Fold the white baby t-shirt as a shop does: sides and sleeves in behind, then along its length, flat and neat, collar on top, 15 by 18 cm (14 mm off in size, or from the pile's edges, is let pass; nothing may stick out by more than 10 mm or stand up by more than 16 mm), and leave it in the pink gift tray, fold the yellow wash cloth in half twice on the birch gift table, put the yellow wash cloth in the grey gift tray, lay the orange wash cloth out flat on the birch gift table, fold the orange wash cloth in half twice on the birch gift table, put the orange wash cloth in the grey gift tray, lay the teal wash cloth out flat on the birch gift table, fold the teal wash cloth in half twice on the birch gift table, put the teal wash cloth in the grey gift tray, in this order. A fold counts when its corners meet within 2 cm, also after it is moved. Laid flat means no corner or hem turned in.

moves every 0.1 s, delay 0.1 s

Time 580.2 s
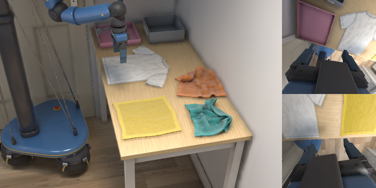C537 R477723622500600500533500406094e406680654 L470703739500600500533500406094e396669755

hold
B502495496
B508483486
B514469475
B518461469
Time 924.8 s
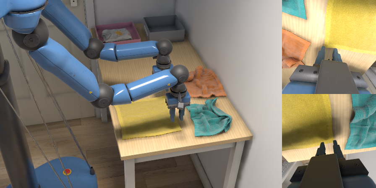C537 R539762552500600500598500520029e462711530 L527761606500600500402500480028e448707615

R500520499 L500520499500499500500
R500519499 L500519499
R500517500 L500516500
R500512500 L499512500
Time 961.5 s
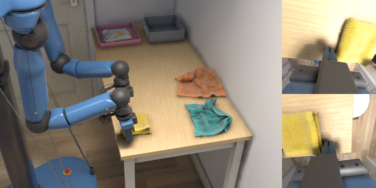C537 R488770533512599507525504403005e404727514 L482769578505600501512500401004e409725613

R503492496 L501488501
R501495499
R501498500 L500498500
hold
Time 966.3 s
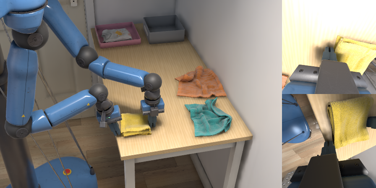C537 R475771543527596505596472508005e388723503 L513773557500600500402500481004e442706594

R506500501
R505500501
R504500500
R503500500
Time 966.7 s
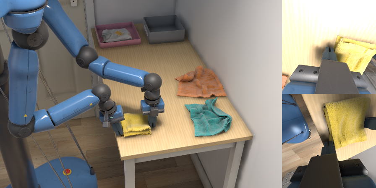C537 R478771543527596505596473508005e390724505 L513773557500600500402500481004e442706594

R502499500
R500499500
R495499498 L502498500
R491498496 L503496500
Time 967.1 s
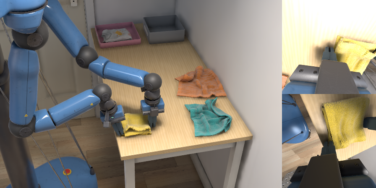C537 R477771543527596505596473508005e390724505 L513772557500600500402500481004e442706594

R491495494502502500500 L504494501
R492494493504504500500 L503492501500499500500
R494492492506505500500 L501489501500498500500
R496491491507507500500 L500487501500497500500
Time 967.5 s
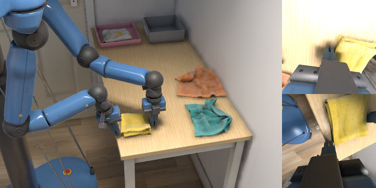C537 R474768540527596509596472502005e385722504 L514769557500600500402500479004e443706594

R498490490507508499500 L499486502500497500500
R499490490507507499500 L499485503500497500500
R500489490507506500500 L499485503500497500500
R501490490506506500500 L499486502500497500500
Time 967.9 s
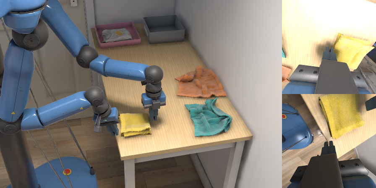C537 R473764536530594517595472489005e379721508 L514762558501600500403500475004e443706595

R501492491505505500500 L499488502
R501494494503503500500 L499492502500498500500
R501497497 L499496501
hold
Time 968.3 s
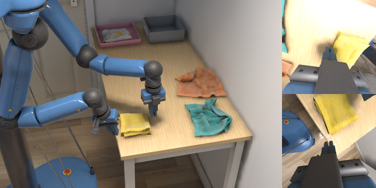C537 R474761533531593520595473482005e378720511 L513759559501600500404501472004e442707595

L500499500
hold
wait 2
R501499497501503500540
R503498494501505501540
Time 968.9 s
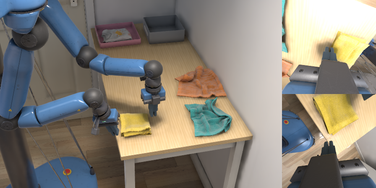C537 R474761533531593520594473482005e378720511 L513759559501600500404500472004e442707595

R505498492502508503540
R507498490502510503540
R508497488502512503540
R508497488503513504534
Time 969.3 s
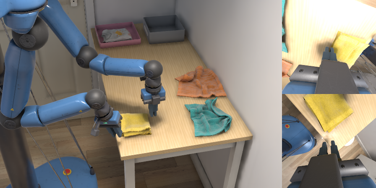C537 R476760529530594518592477469023e380721514 L513759559501600500404500472004e442707595

R508497489503514504500
R508498489503514504500
R508498490503514504500
R509498492503514504500
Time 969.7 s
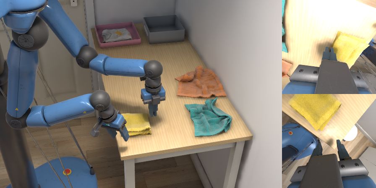C537 R480759524528595517584484449050e385723516 L513759559501600500404501472004e442707595

R508498494502513504500
R508499494502514504500
R507499495503514504500
R507499497503514504500
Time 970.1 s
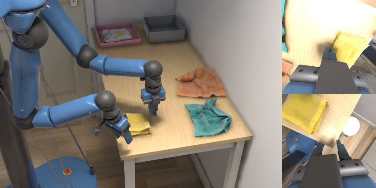C537 R484759521525596515572492432050e391725517 L513759559501600500404500472004e442707595

R507500498503513504500
R508500498503513503500
R508499498503514503500
R508499498503514503500
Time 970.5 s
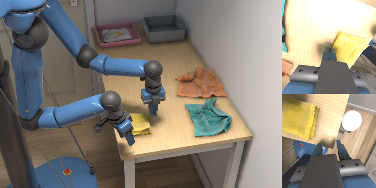C537 R487759520523596515557499418050e396726517 L513759559501600500404500472004e442707595

R507500499503513503500
R506500500503511503500
R505500500502508502500
R503500500501506501500
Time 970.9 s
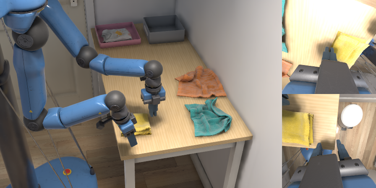C537 R490759520522596515541505409050e401726516 L513759559501600500404500472004e442707595

hold
R500499501500501500500
hold
R500500500
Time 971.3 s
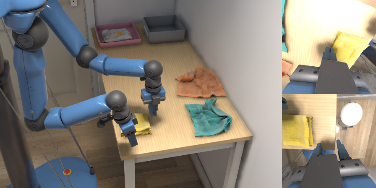C537 R491759520522597514537506407050e402727516 L513759559501600500404500472004e442707595

L499500500500500500536
R499501501 L496500502500501500500
R499502503501501500500 L492500504
R498504506501503501500 L487500506500502500500
R497506507501503501500 L484500508500503500500
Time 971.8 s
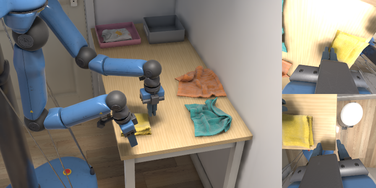C537 R490759520522596515535507407050e401726516 L511759560501600500404500473021e439709597

R498507507501503500500 L481500509500503501500
R498508507501504500500 L479500509500503501500
R498509507501504501500 L478500508500503500500
R498509507501504501500 L478500507500503500500
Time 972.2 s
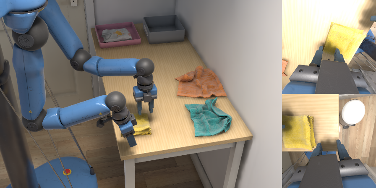C537 R490762523522596515531508405050e400726516 L504759563500600500403500477040e434714600

R499509506500503500500 L477501506
R499509505500503500500 L477503505500501500500
R499510503 L477506504
R499510503 L479510503
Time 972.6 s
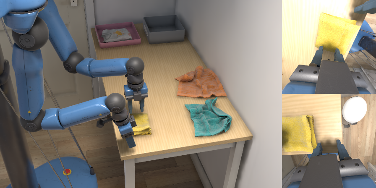C537 R489767526522597514526509404050e398726515 L494759566500600500402500480040e425719603

R499509503 L486513503
R499508502 L494514502
R500507502 L499512501
R501505501 L500511500
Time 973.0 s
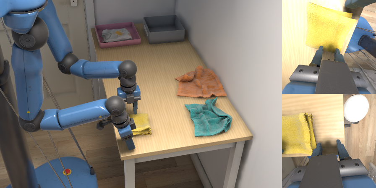C537 R489771527521597514525509404050e397726515 L487764568500600500402500480040e419721606

R500502500
L500502500
L500500500
R500500500
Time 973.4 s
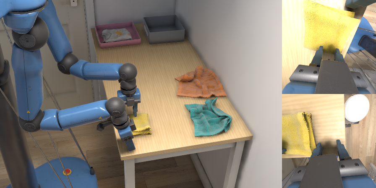C537 R489772527522597514525509404050e397726515 L487767568500600500402500480040e418722606

hold
R500500501
R500500502 L500500501
R499500503
R499500505 L499500502
R499500506 L499499502
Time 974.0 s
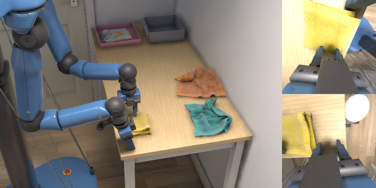C537 R489772528522597514525509404050e397726515 L487767568500600500402500480040e418722606

R499500505 L499499503
R499500505
R499500506 L500500502
R499500505 L500500502
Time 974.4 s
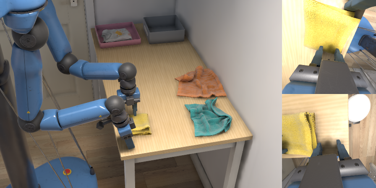C537 R488772530522597514525509404050e397726514 L487767569500600500402500480040e418722607

R499500504 L500500502
R499500504 L500500502
hold
R500500501
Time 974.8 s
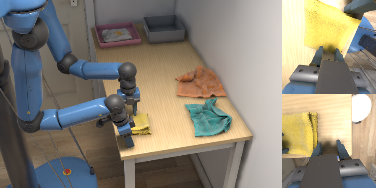C537 R488772532522597514525508404050e396726514 L487767570500600500402500480040e418722607

R500500501
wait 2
L499500501
hold
L500500502
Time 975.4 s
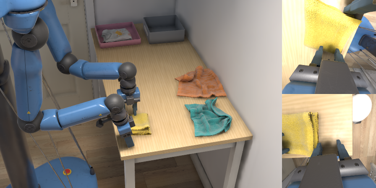C537 R488772533522597514525509404050e396726514 L487767570500600500402500480040e417722607

L500501502
L499501502
L499501502
L500500502
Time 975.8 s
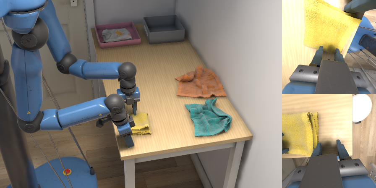C537 R488772533522597514525509404050e396726514 L487768571500600500402500480040e417722608

L500500502
hold
hold
hold
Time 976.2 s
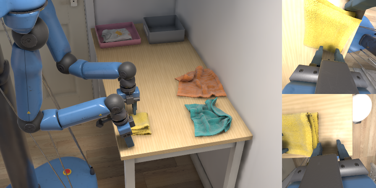C537 R488772533522597514525509404050e396726514 L487768571500600500402500480040e417722608

R500500499 L500495500500500500497
L500490500
R501500496 L500486500
R501499493 L501484500
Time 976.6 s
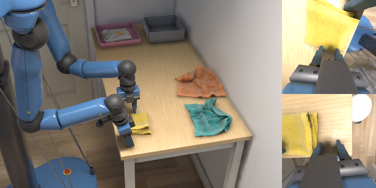C537 R488772532522597514525509404050e396726514 L487765571500600500402500480040e417722608

R502498489 L503486499
R503496486 L505489498500500500497
R503495486 L509491496
R503494488 L514492494500500500497
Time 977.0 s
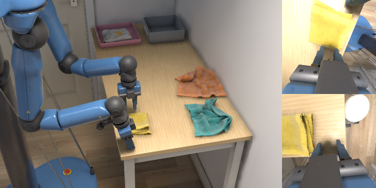C537 R489771526522597515525509404050e397726515 L489759570501600500402500480034e420721606

R503492489 L519493492
R502490490 L523494490500500500497
R502489492 L524496490
R501489494 L523497490500500500497
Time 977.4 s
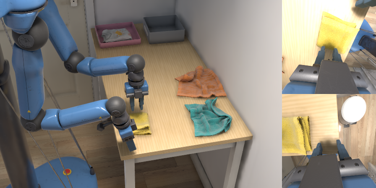C537 R490767522522597515525509404050e398726516 L497757567500600500402500480028e427718603

R501490497 L519498491
R501493498 L514499494500500500497
L507499497
R500499500 L502499499500500500497
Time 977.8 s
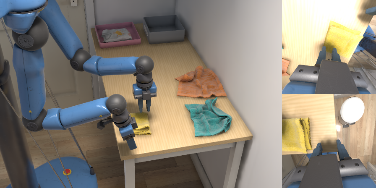C537 R490764521522597514525509404050e400726516 L505756564500600500402500480022e434713599

R500499500 L500500500
L500500500500500499497
hold
L499500500500500500497
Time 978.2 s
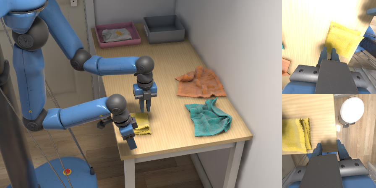C537 R490764521522597514525509404050e400726516 L505756563500600500402500480016e435713599

hold
L500500500500500500497
hold
L500499500500500500497
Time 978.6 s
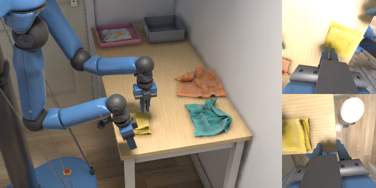C537 R490764521522597514525509404050e400726516 L505756563500600500402500480010e435713599

hold
L500500499
L500501495499500500500
L499502489
